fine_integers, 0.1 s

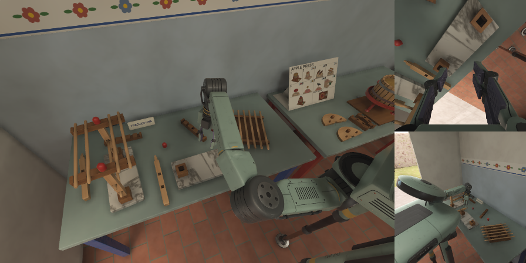R 676 177 983, -6 13 -99, -94 -35 1, 50. Base. Camera 349 509 1590, 49 -41 -76, -64 -77 0
67595,17728,98311,-25167,17488,1915,4962,0,0,0

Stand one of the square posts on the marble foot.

69691,22109,96149,-26345,15556,2068,4962,-5,14,0
